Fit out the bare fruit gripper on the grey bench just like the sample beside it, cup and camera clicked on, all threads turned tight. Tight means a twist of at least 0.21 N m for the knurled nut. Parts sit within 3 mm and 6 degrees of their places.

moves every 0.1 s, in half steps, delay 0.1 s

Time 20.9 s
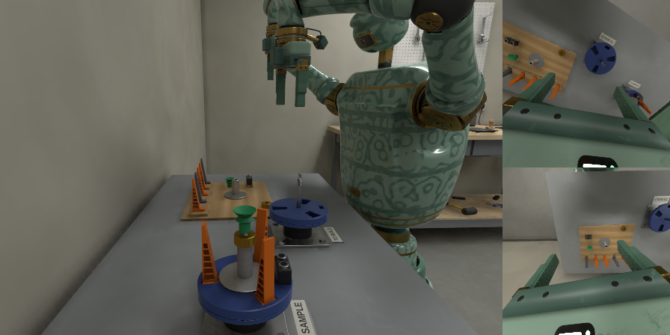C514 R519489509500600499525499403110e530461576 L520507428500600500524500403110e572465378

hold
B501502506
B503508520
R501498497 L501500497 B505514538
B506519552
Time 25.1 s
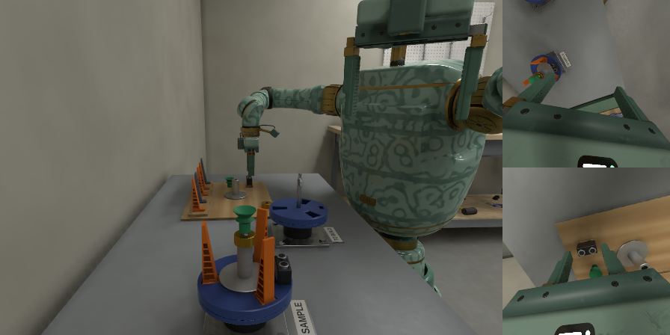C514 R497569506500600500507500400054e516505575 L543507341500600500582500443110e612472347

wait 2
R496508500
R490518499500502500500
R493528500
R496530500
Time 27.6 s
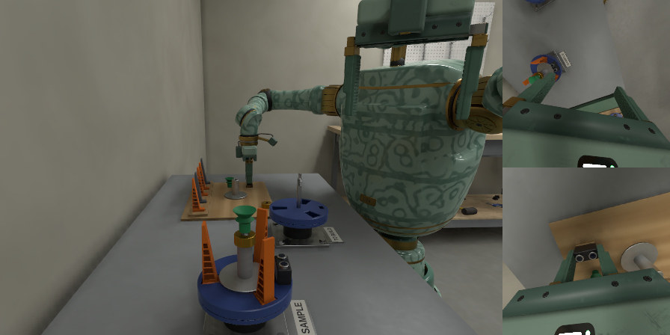C514 R496576506500600500506500400039e515508574 L543507341500600500582500443110e612472347

R502466499
R505446490
R512436477
R528448446e469476460
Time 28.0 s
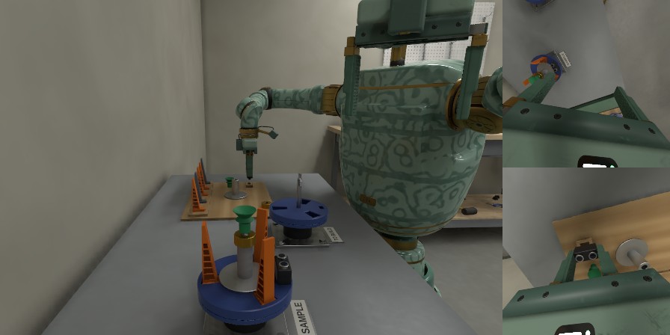C514 R497566504500600500506500400039e514505573 L543507341500600500582500443110e612472347

R541466417e451476427
R548478401
R548480398
R551480399499502498500
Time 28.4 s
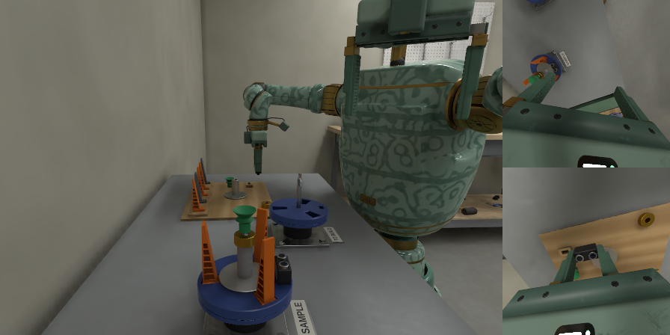C514 R506560484499600501506501400039e504500556 L543507341500600500582500443110e612472347

R551480399
R550480397
R550480397
R550480397
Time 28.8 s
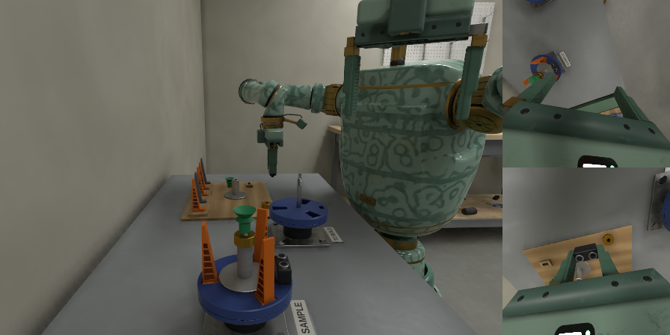C514 R517556460500600501505501400039e497498532 L543507341500600500582500443110e612472347

R550480397497502499500
R548480398
R550478397
R550480397
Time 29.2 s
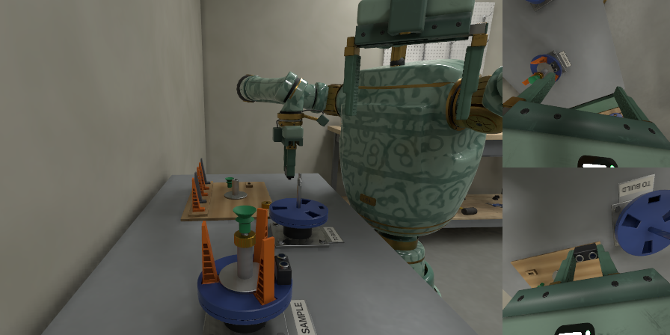C514 R527551439500600501504501400039e498496508 L543507341500600500582500443110e612472347

R548480398498500501500
R547480404
R544482410
R536496424497502499500
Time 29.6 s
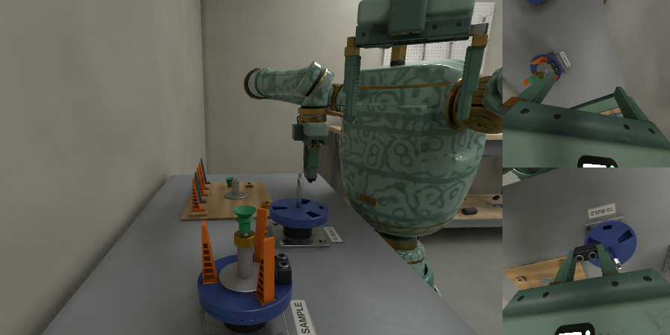C514 R536548422500600501504501400039e506493487 L543507341500600500582500443110e612472347

R527510444
R514518468
R504518488
R501510497498500501500
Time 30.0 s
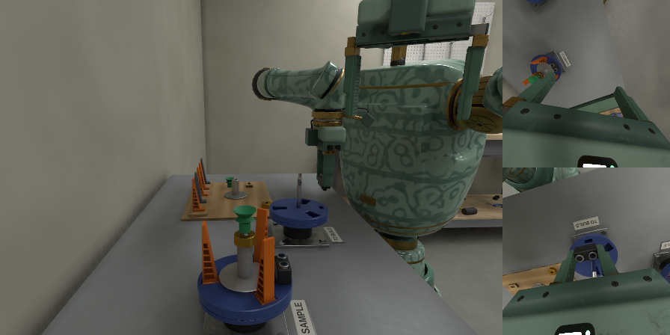C514 R539551414500600500503500400039e510495480 L543507341500600500582500443110e612472347

R500504500
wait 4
R501498502
hold
hold
hold
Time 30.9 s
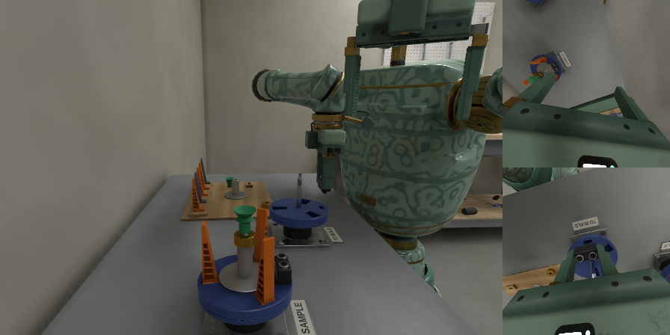C514 R539552414500600500503500400039e510495480 L543507341500600500582500443110e612472347

R499512498e497518499
R495524496e498524497
R495536496
R496538498
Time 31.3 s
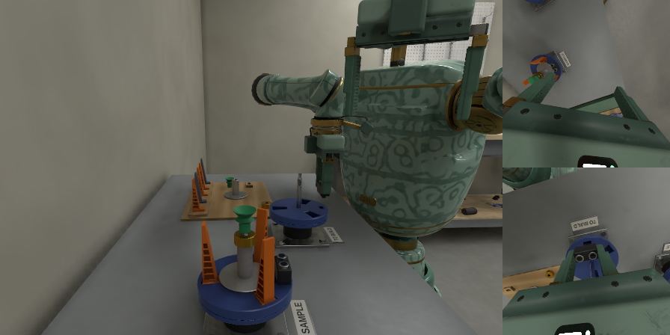C514 R538556413500600500503500400039e510499480 L543507341500600500582500443110e612472347

R500534500
R500524500
R501520502
R501520502
